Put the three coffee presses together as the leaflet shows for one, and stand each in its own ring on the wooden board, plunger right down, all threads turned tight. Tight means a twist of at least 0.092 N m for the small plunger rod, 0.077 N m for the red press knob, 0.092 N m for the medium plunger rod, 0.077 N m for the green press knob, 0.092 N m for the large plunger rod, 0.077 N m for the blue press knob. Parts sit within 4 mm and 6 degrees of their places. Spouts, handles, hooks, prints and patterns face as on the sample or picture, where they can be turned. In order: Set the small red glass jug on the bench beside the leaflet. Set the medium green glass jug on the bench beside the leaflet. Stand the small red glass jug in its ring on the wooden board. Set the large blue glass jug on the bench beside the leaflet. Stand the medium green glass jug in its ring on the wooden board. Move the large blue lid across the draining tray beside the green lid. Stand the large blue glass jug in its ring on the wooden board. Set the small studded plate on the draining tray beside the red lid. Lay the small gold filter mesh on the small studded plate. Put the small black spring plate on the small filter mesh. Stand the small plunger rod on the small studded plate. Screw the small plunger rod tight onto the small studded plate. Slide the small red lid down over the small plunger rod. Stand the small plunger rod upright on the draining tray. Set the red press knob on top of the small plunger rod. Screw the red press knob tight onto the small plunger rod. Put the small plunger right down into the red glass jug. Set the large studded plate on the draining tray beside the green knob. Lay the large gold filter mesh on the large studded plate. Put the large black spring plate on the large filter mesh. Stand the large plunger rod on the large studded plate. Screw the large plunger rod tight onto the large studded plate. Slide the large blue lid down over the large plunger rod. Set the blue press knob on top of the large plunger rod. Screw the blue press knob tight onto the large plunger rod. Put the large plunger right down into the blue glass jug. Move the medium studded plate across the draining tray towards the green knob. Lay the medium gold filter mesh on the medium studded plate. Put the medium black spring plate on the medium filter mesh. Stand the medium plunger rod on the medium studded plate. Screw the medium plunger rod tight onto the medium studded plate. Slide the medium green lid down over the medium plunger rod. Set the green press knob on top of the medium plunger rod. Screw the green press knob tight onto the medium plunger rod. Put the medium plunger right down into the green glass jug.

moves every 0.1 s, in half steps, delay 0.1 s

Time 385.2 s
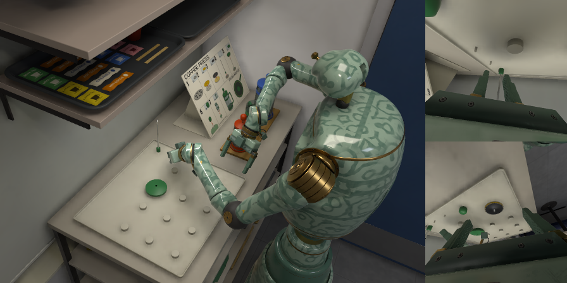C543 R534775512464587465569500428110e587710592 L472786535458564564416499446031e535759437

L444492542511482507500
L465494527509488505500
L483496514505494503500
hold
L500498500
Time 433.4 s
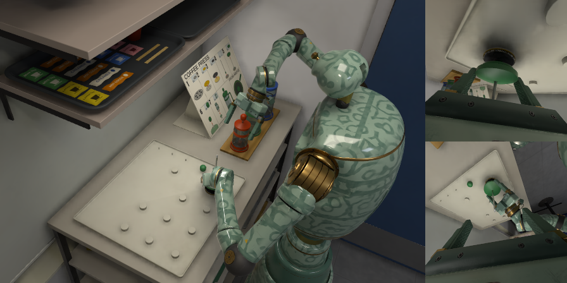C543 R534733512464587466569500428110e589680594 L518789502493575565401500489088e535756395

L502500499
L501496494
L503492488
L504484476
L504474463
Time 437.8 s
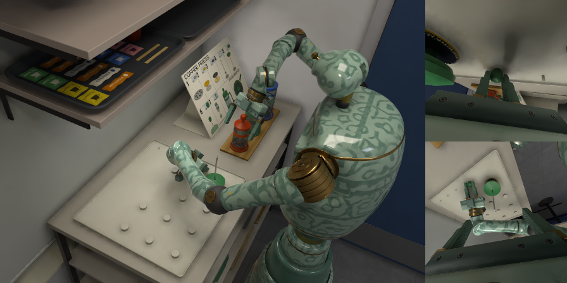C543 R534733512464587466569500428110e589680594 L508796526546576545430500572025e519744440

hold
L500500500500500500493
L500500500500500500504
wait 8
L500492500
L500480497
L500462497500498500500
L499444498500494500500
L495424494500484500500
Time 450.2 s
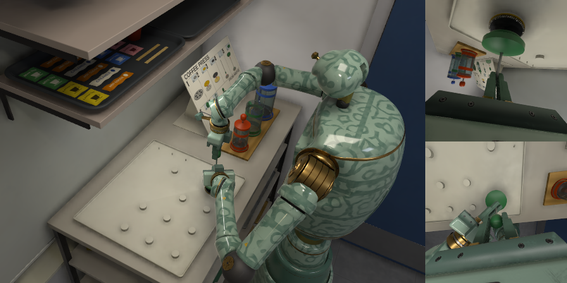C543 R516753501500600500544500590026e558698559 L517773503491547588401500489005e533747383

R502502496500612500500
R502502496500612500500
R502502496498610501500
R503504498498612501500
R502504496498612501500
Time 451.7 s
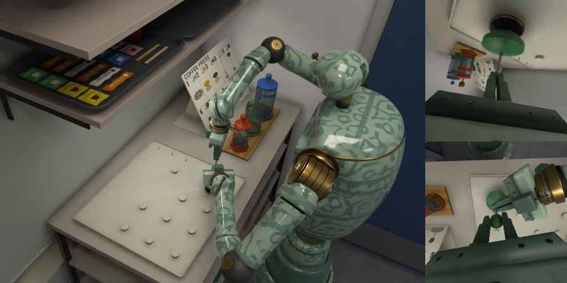C543 R517753500500600500465500406026e560669549 L517774503491548587401500489005e533747383

R498506501502612503500e500498497
R500506503502610503500e500498497
R500506503501604502500
R500506503500566500500
hold
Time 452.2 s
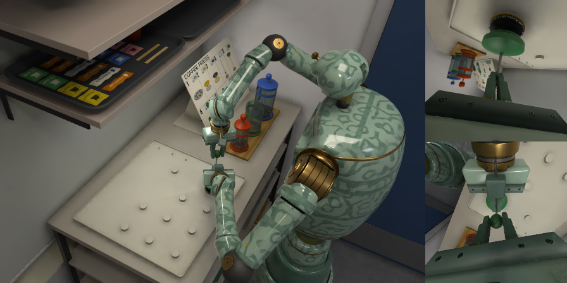C543 R517753500500600499403500476026e560665547 L517774503491548587401500489005e533747383

R501506504503504500500
hold
hold
R502506503500498500510
R501506504500498500509
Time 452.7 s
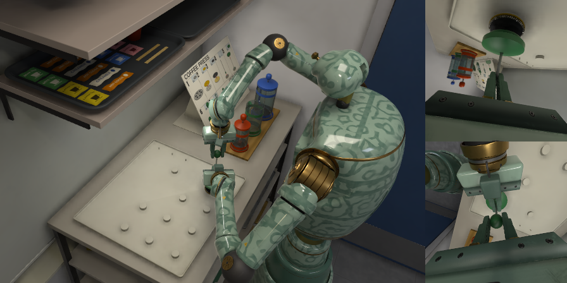C543 R517753500500600500402500482026e561664545 L517774503491548587401500489005e533747383

hold
hold
R503498498502490499500
R502498499500452500500
R500498500500412500500
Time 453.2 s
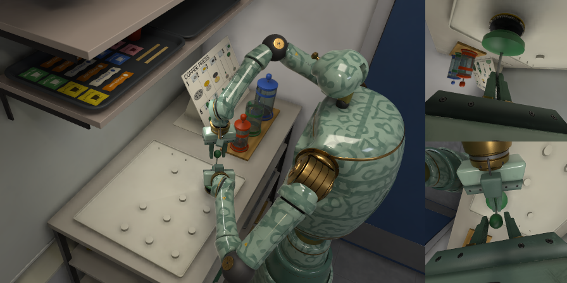C543 R517754500500600500403500475035e560665546 L517773503491547588401500489005e533747383

R500498500499390498500
R500500500499386498500
R499500498500386500500
R500498500500386500500
R500498500500386500500
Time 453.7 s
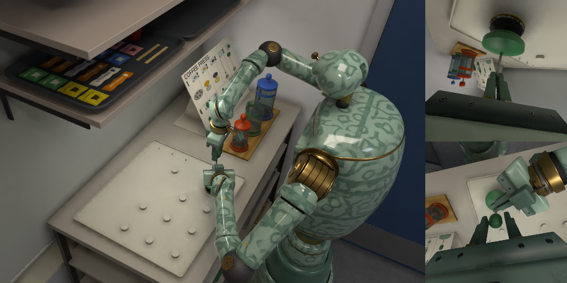C543 R517754500500600500469500405035e559675553 L517773503491547588401500489005e533747383

R500500500500386500500
R500500497500386497500
R502500499502386499500
R500498500500386500500
R500498500500386500500
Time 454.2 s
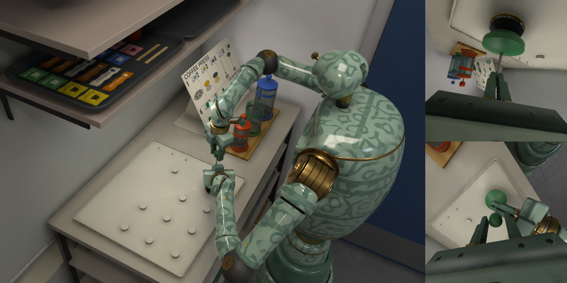C543 R517754500500600500566500425035e558686557 L517773503491547588401500489005e533747383

R500500500502386499500
R500500500502384499500
R500498500500384500500
R500498500499386498500
R500500500500388500500
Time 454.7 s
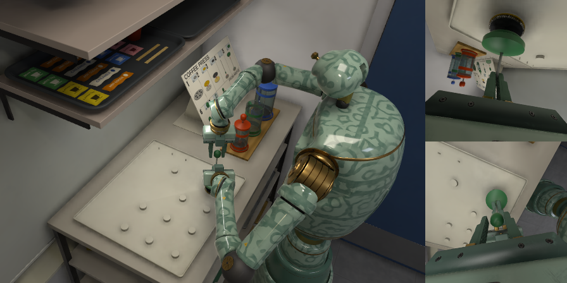C543 R517754500500600500598500520035e558696559 L517773503491547588401500489005e533747383

R500500497500386500500
R502500499500384500500
R500498500502386499500
R500498500502386499500
R499500498500386500500
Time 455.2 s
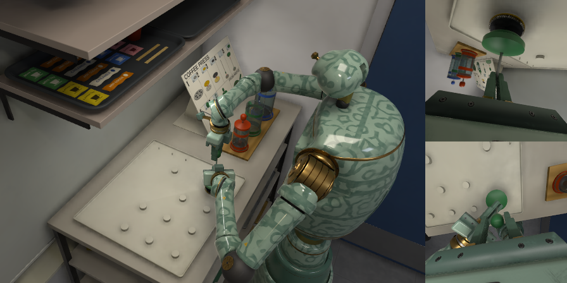C543 R517754500500600500533500595035e558705558 L517773503491547588401500489005e533747383

R500500500500386500500e505544491
R500500500501384502500
R502498499500386500500
R502498499500386500500
R500500500500386500500e506538482
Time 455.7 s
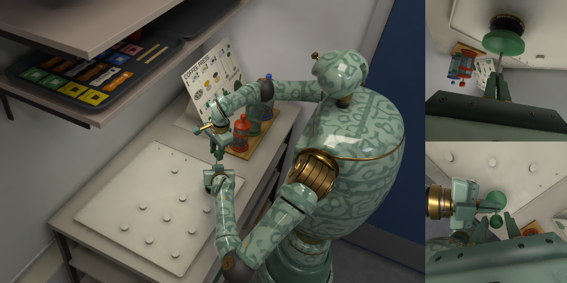C543 R517754500500600500434500575035e559715555 L517773503491547588401500489005e533747383

R500500500500394500500
R500500500501432502500
hold
hold
R500500500502500499486
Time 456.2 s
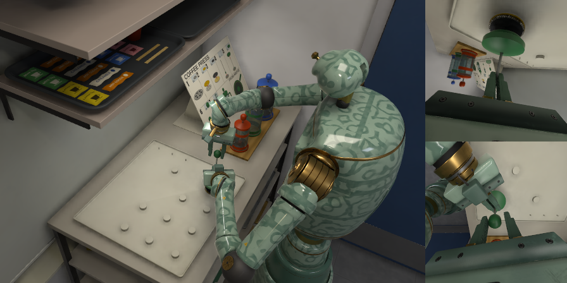C543 R517754500499600500403499523035e561722552 L517773503491547588401500489005e533747383

hold
R498498501500502500500
hold
R500500503500508500493
R498500501500546500504
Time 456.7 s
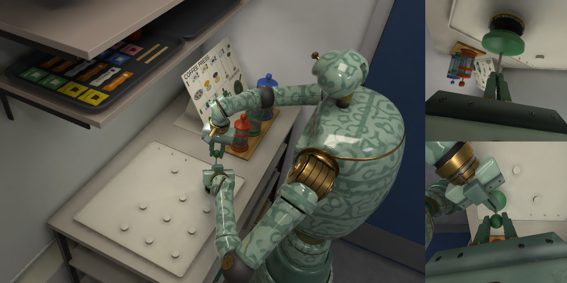C543 R517754500500600500403500524026e561721552 L517773503491547588401501489005e533747383

R500500500500588500500e496476514
R500500500500612500500
R500500500498616501500
R500500500498616501500e496466514
R503500500500614500500
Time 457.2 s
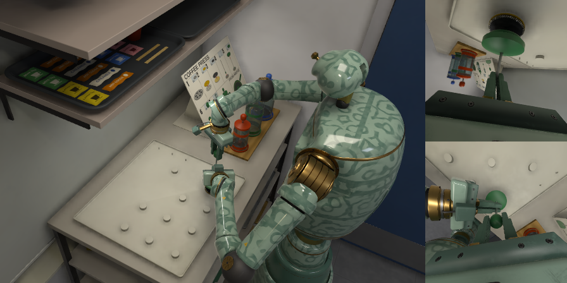C543 R517754500500600500453500588026e559714555 L517773503491547588401500489005e533747383

R502500499500614500500
R502500499498614501500
R502500499498614501500e498468507
R502500499498614501500
R502502496498614501500
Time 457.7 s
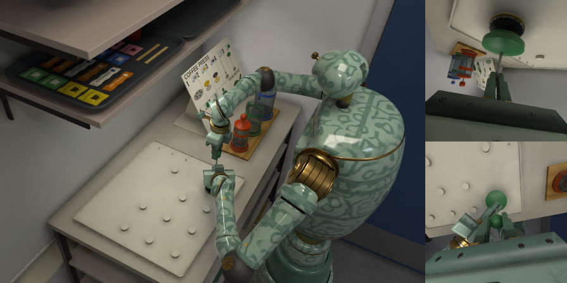C543 R517754501500600500553500585026e558705558 L517773503491547588401500489005e533747383

R502502496498616501500
R502502496498614501500
R500502497498614501500
R500502497498614501500
R500502497498614501500e499470496
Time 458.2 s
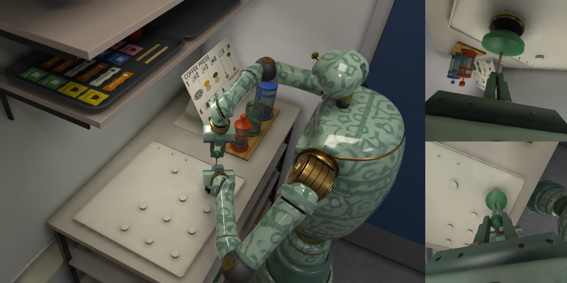C543 R517754501500600501600500497026e558694559 L517773503491547588401501489005e533747383

R500502497498614501500
R500504497500614503500
R499504498501614502500
R499504498500614500500
R499504498500616500500
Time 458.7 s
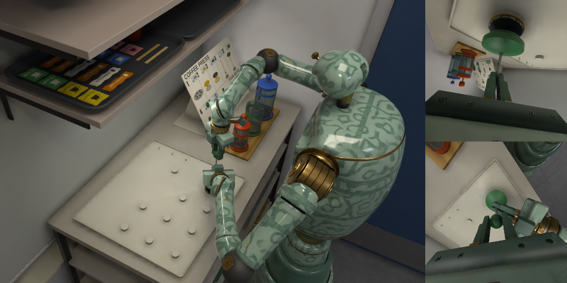C543 R517753500500600500548500412026e558684557 L517773503491548587401501489005e533747383

R499504498501614502500
R500504500501614502500
R498504501501614502500
R498504501501614502500
R498504501501614502500
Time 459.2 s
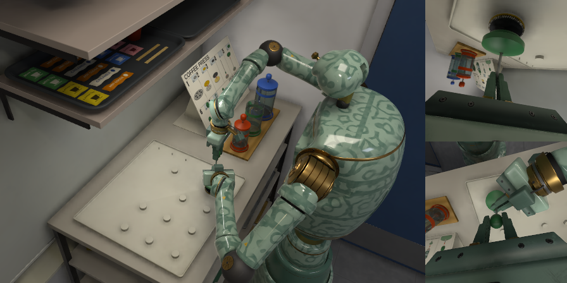C543 R517753500500600499448500415026e559674553 L517774503491548587401501489005e533747383

R500504503503614500500
R500506503503606500500
R500504503503568500500
R501504504503526500500
hold
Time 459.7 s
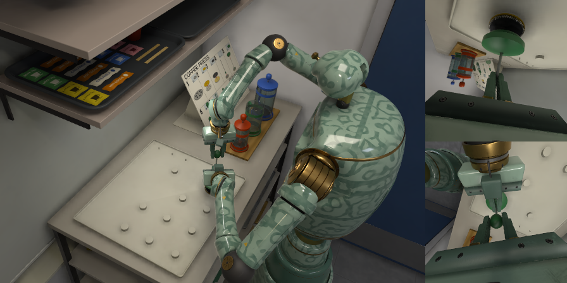C543 R517753500500600499402500481026e560665546 L517774503491548587401500489005e533747383

hold
R501504502502498499510
R501504502502498499509
hold
R501502502
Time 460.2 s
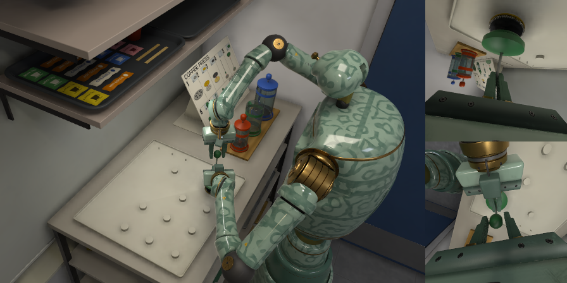C543 R517754500500600500402500481035e560665546 L517773503491547588401500489005e533747383

R501500502500492500500
R500498500500454500500
R502498499500410500500
R502500499499388498500
R500500500499386498500
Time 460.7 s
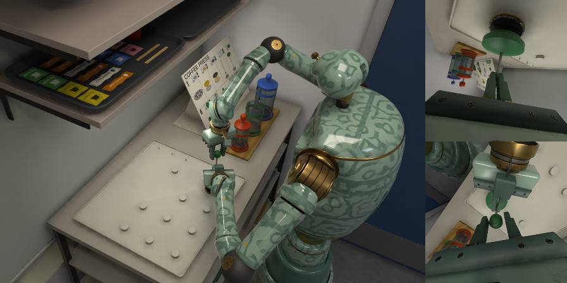C543 R517754500500600500419500441035e560668549 L517773503491547588401500489005e533747383

R498498501500386500500
R500498500500386500500
R502500499499386498500
R499500498499386498500
R499500498500386500500
